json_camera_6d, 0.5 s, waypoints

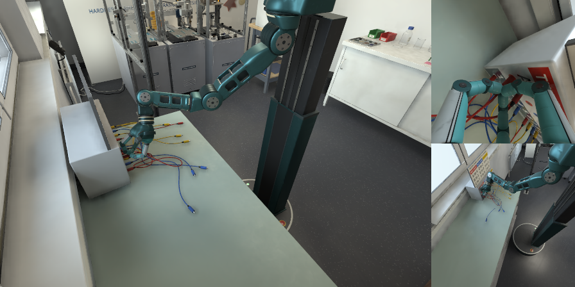R -354 48 958, -56 78 26, -75 -62 22, 1, tips 0 -10 138, 4 3 134, -9 5 138. Base. Camera 792, 2 -76 -64
{"arm": {"position": [-0.354, 0.048, 0.958], "rotation": [-0.339, 0.072, -0.938, -0.754, -0.618, 0.225], "gripper": 0.001, "thumb": [0.000, -0.010, 0.138], "index": [0.004, 0.003, 0.134], "middle": [-0.009, 0.005, 0.138]}, "base": [0.000, 0.000, 0.000]}

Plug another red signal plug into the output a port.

{"arm": {"position": [-0.356, 0.049, 0.957], "rotation": [-0.335, 0.068, -0.940, -0.751, -0.621, 0.223], "gripper": 0.000, "thumb": [0.000, 0.005, 0.126], "index": [-0.009, -0.005, 0.122], "middle": [0.009, -0.005, 0.122]}, "base": [0.000, 0.000, 0.000]}
